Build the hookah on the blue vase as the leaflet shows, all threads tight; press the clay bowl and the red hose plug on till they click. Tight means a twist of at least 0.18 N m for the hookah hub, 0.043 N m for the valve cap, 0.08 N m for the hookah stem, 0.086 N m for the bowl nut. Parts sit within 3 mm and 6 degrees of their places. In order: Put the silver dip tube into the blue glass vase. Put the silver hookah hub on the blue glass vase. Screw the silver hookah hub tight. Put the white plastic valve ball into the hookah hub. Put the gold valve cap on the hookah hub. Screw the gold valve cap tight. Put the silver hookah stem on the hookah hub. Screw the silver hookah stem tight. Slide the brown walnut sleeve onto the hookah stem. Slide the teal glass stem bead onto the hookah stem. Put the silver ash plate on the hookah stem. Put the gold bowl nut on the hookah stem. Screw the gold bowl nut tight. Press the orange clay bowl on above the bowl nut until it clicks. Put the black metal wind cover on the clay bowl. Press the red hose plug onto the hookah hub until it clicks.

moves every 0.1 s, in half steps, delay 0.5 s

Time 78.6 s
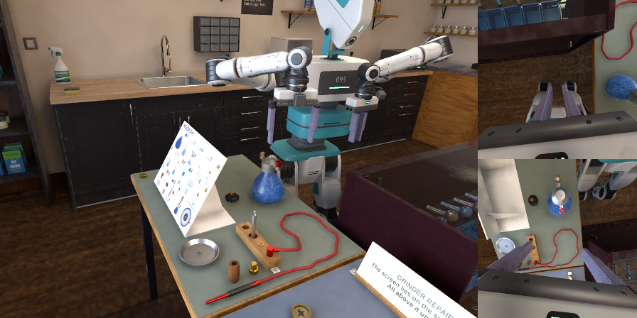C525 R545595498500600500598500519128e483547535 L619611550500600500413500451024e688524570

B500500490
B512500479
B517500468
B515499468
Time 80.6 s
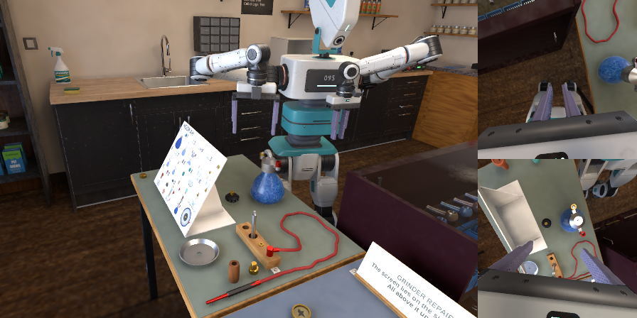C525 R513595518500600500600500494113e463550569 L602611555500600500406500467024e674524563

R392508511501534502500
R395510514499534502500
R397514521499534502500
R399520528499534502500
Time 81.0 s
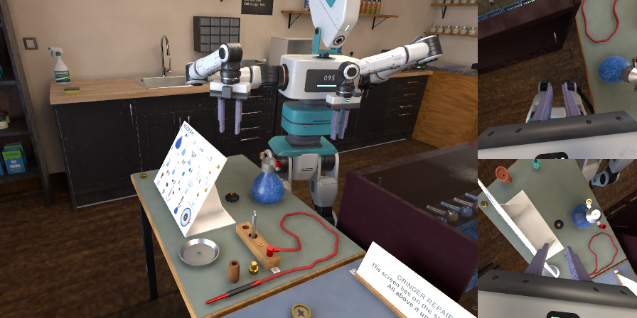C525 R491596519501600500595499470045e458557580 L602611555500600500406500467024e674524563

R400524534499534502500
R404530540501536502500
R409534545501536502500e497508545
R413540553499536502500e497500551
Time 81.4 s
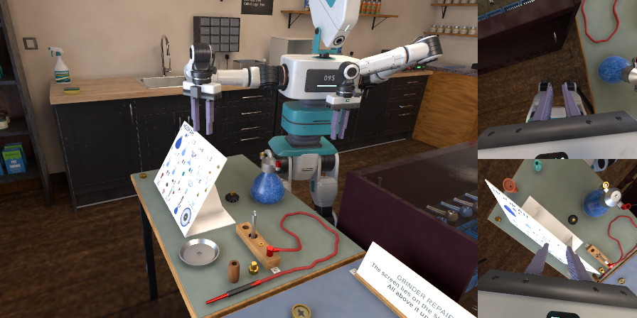C525 R467597521501600500585500447045e456562588 L602612555500600500406500467024e674524563

R417542558499536502500e499492558
R421544561499534502500e500486554
R426546563499532502500e502498547
R428548564499534502500
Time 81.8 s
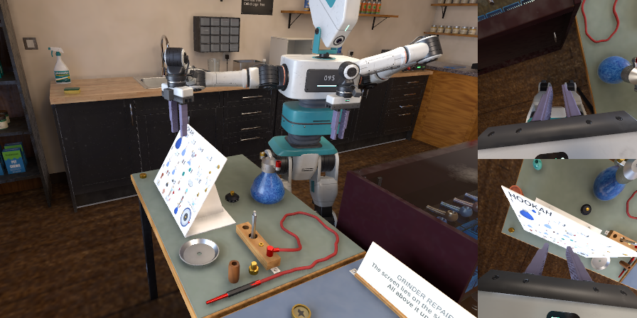C525 R445603529501600500567500426045e455566597 L602611555500600500406500467024e674524563

R430550566500534500500
R430552566500532500500
R433556563499530502500
R439566557499528502500e503516511
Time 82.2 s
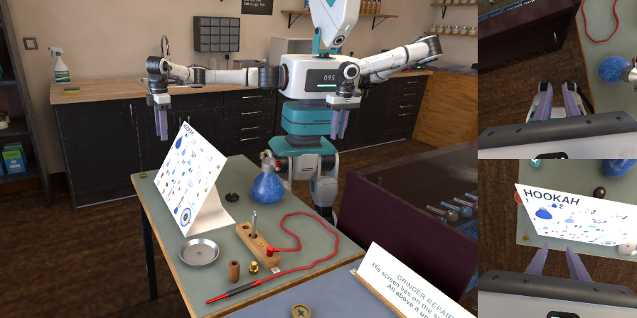C525 R427612542500600500545500411045e454564608 L602612555500600500406500467024e674524563

R444576552499526502500e499518502
R456588541501520502500e499516496
R467594532501516502500e499522489
R480588517499510502500e500526485
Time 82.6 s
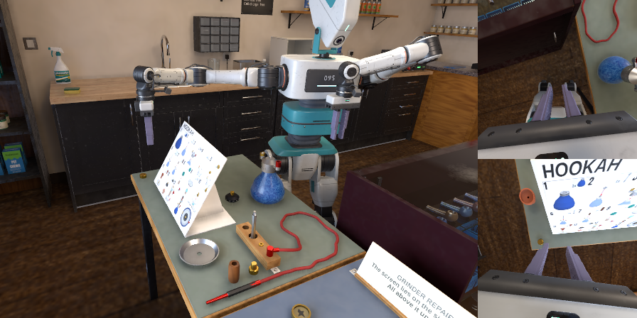C525 R411623556501600500521500402045e455565616 L602611555500600500406500467024e674524563

R489578509500506500500
R494558505500502500500
R498536501
R500518500
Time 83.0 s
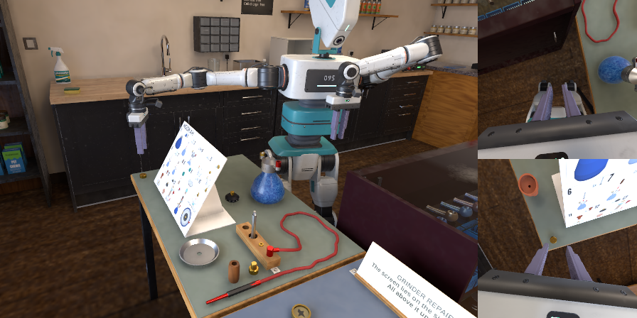C525 R399640568500600500501500400045e456569616 L602612555500600500406500467024e674524563

hold
hold
hold
R502514501
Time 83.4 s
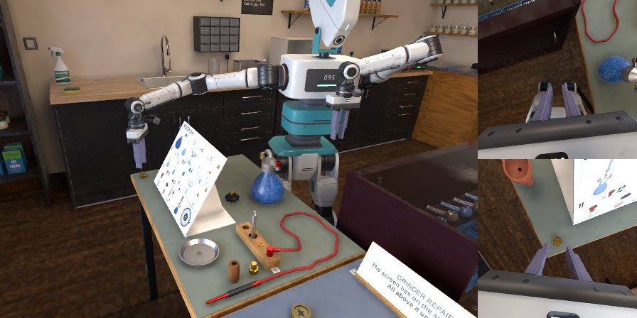C525 R396657570500600501496501400045e456573612 L602611555500600500406500467024e674524563

R504528501
R504536501
R502538499498502499500
R500534500
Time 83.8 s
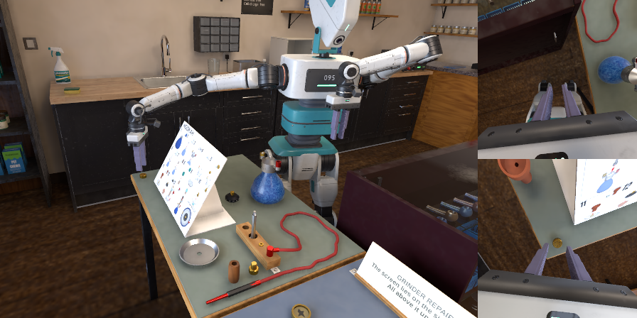C525 R396660570500600500496500400045e456574612 L602612555500600500406500467024e674524563

R500528500
R500514500
R501504498
R500500500
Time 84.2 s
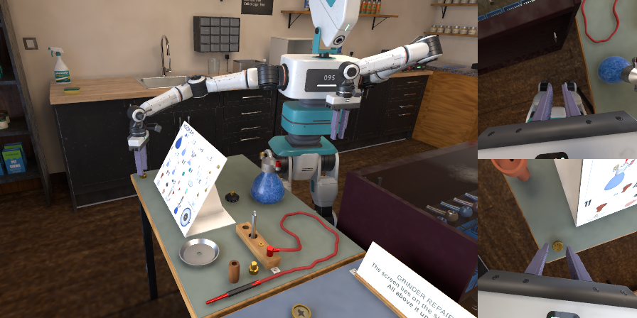C525 R397666571500600500496500400045e456575611 L602611555500600500406500467024e674524563

R500500500500500500479
hold
hold
hold
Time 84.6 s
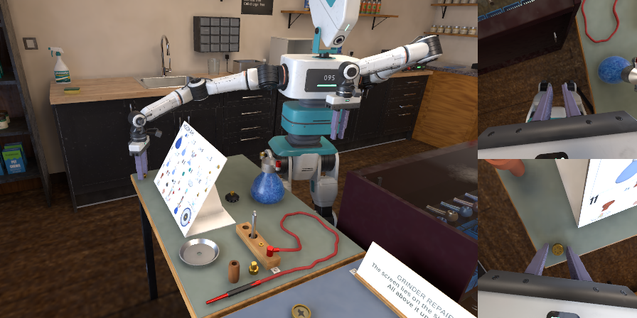C525 R397671571500600500495500400045e456578609 L602611555500600500406500467024e674524563

hold
hold
hold
hold
R500484500
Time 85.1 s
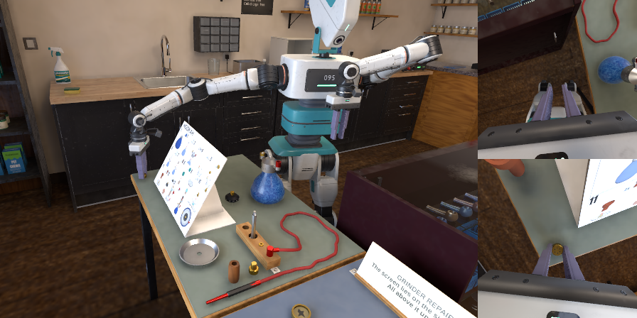C525 R397671571500600500495500400028e456578608 L602611555500600500406500467024e674524563

R500464500
R500442500500496500500e499480525
R500424500500494500500e498478527
R499408502500494500500e497472524
R502398501502492501500e499466523
R502404501502492501500e498470514
R500418500501492498500e502482507
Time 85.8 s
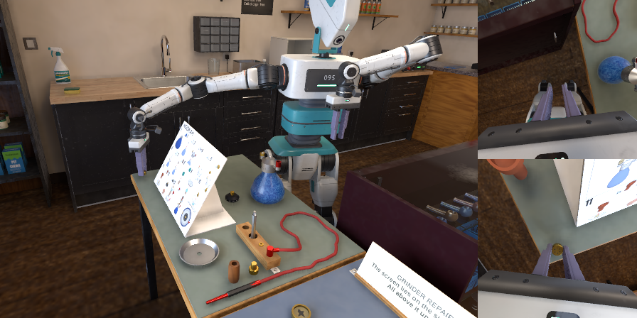C525 R396665571500600500496500400028e456576610 L602612555500600500406500467024e674524563

R500442500501494498500e500490500
R500464500500496500500e499490502
R501484498
hold
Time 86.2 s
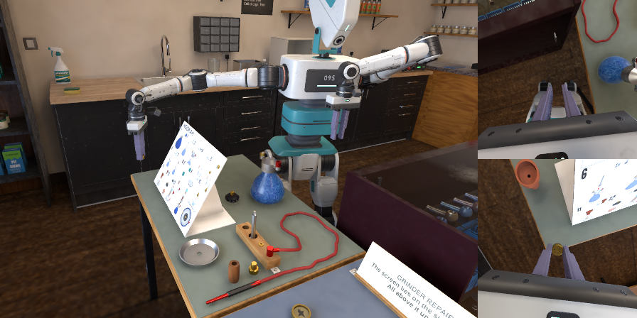C525 R396645571499600500501500400028e456570616 L602612555500600500406500467024e674524563

R500500500
R500500500
B500500501
B499500509
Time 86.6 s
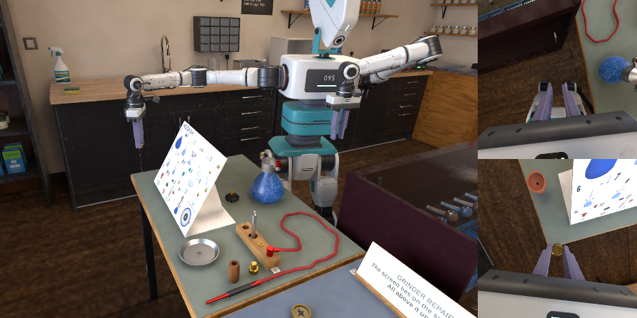C525 R396633571500600500505500400028e456567617 L602611555500600500406500467024e674524563

B499500524
R501500498 B498500541
R504498495 B497500554
L502500501 B497500562
R500500500 B497500566
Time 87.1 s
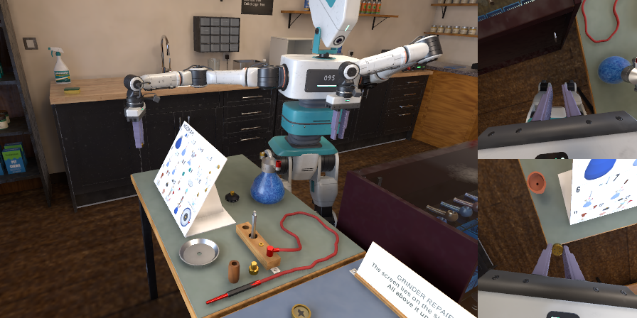C525 R397633570500600500506500400028e456566617 L603611555500600500406500466024e674524563

B497500564
B497500556
B498499544
B499499530
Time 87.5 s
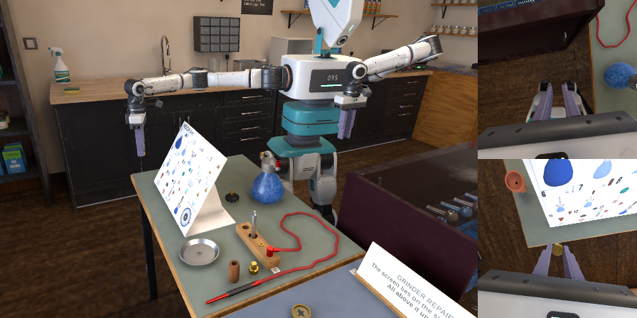C525 R406633545500600500519500402028e457566603 L612612559500600500411500454024e681524574

R498500501 B500500514
R497500503 L498500499 B508501509
B523501518
R504500495 L503502497 B536501529
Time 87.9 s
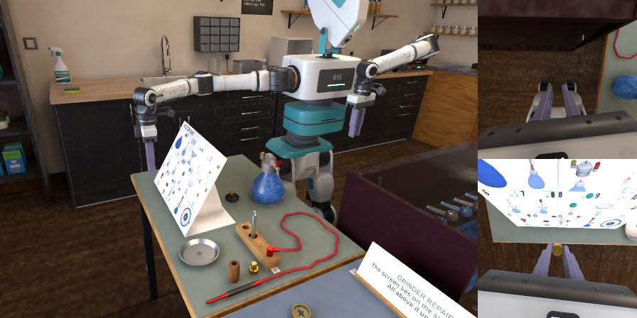C525 R424633514500600500537500407028e464566579 L624611566500600500421500438024e689524594

B539501533
B531500526
B515500512
R494500506 B503500499
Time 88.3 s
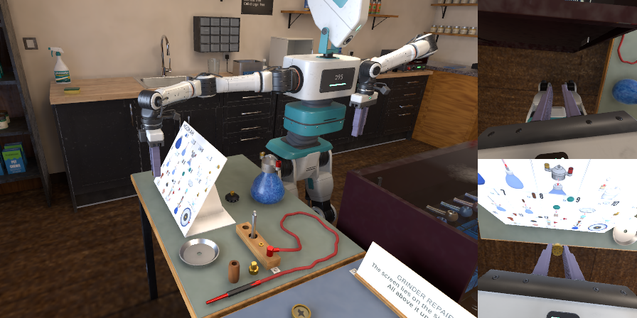C525 R431633505500600499542499409028e468566571 L628611567500600500424500434024e692524600

L495498503 B499500491
B500500486
B502500480
B503500474
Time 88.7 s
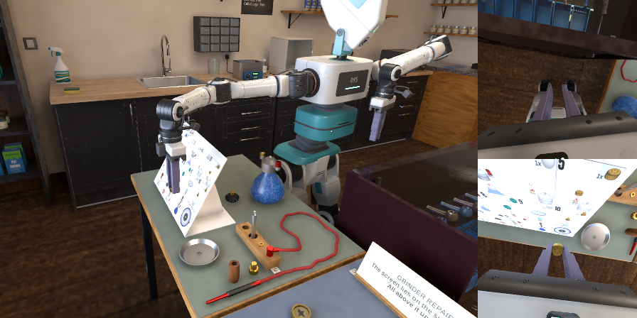C525 R451633478499600501549501413028e482566548 L642612557499600501430500428024e702524596

R497500503 B504500468
B506500462
B507500457
B507500452
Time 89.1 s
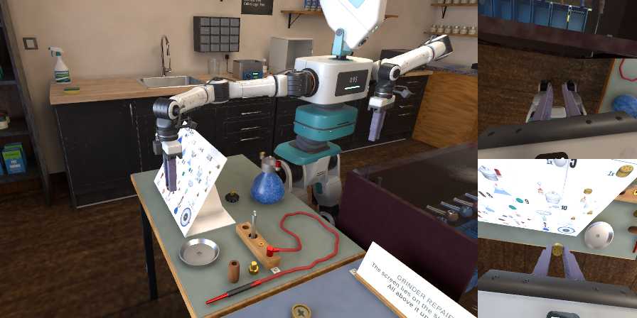C525 R447633484500600500546500411028e481566550 L640612556500600500428500430024e702524593

B507500447
R499500502 B507499443
L498500499 B508499439
B509499434
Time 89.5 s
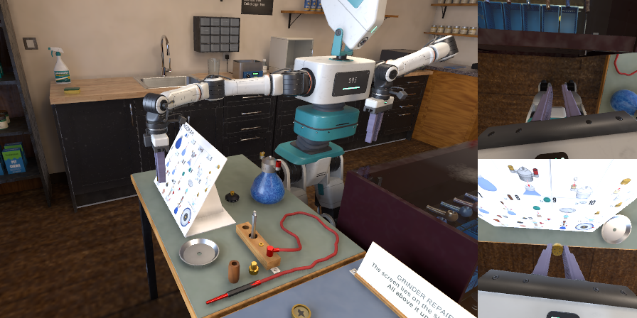C525 R434633499500600500537500407028e476566560 L635612550500600500421500438024e701524582

R499500502 B509500430
R499500502 B510500427
B510499425
B510499422
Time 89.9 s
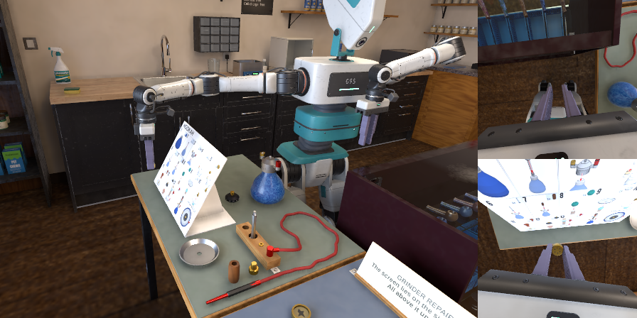C525 R419633525500600500521500402028e471566578 L625612542500600500412500452024e696524563

B510499420
R499500502 B511499418
B511499418
B511499417
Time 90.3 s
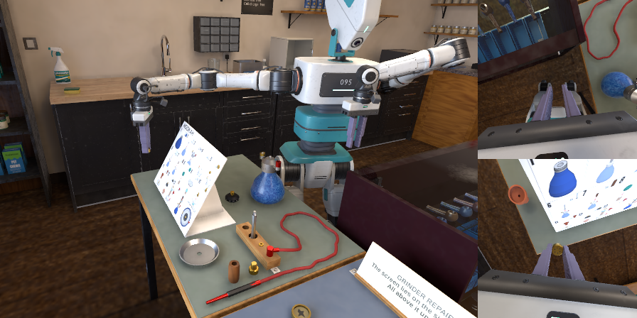C525 R406633563500600500499500400028e468566602 L610612534500600500404500473024e684524540

B511499416
B511500416
B511500417
B511499419
